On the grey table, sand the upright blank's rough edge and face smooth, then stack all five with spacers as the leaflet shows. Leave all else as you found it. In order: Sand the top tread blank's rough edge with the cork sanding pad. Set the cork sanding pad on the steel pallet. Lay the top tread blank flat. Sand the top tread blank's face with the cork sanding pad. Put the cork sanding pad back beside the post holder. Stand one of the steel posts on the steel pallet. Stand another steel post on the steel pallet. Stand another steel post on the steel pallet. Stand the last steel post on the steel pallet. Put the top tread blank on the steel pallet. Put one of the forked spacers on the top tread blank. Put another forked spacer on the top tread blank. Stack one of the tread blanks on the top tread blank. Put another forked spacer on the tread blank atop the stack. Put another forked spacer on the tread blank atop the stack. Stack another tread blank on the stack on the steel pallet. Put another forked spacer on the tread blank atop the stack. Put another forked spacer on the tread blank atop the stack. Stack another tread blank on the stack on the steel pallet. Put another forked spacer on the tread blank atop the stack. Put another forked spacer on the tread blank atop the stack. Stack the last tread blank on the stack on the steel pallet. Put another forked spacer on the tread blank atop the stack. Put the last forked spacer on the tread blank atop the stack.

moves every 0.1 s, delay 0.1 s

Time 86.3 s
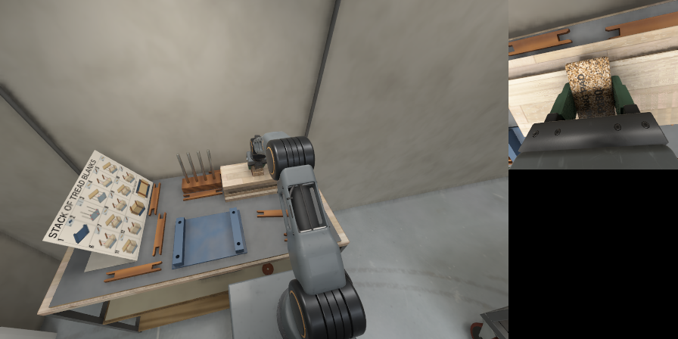C546 R501670421492593537598500521055e518578333 E488546

R555506512
R555506512
R554506512
R554506512
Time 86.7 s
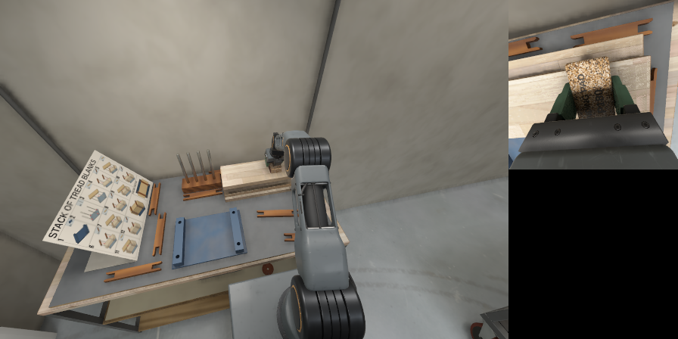C546 R523670426492593537598500521055e529581335 E488546

R547506510
R513506502
R474506494
R450506488
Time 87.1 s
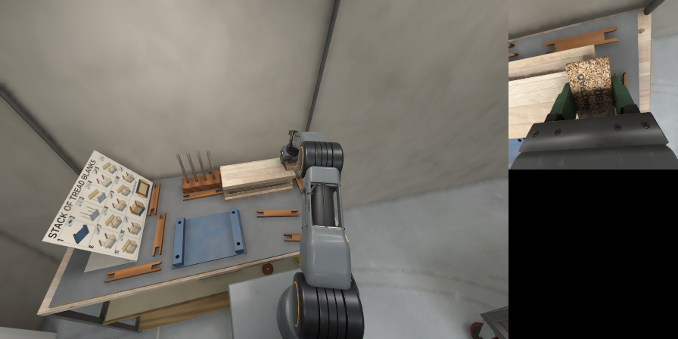C546 R539670429492593537598500521055e536584337 E488546

R445506487
R446506487
R446506487
R446506487
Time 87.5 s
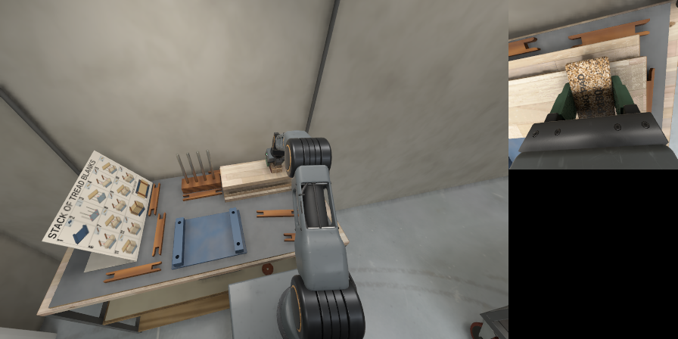C546 R518670425492593537598500521055e526580335 E488546

R446506487
R448506488
R447506487
R447506487
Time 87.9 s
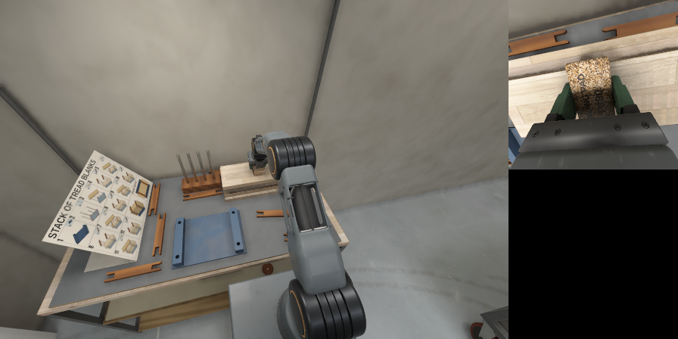C546 R497670420492593537598500521055e516578332 E488546

R447506487
R447506487
R447506487
R447506487
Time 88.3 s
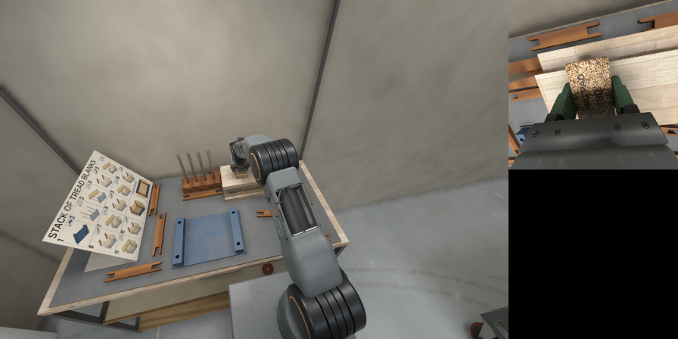C546 R475670415492593537598500521055e506580330 E488546

R450506488
R467506492
hold
hold
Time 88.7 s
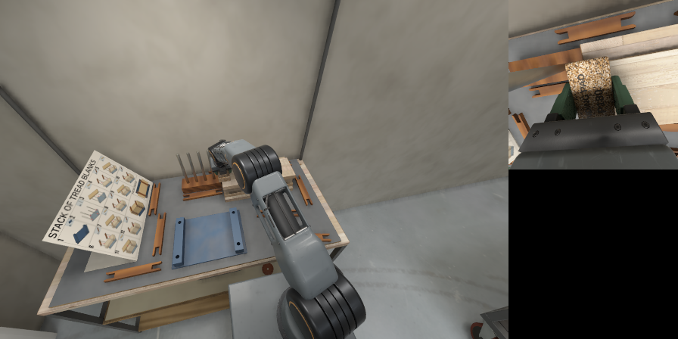C546 R457670411492593537598500521055e497583328 E488546

R499506499
R500500500500500500500
R500496500
R501490498
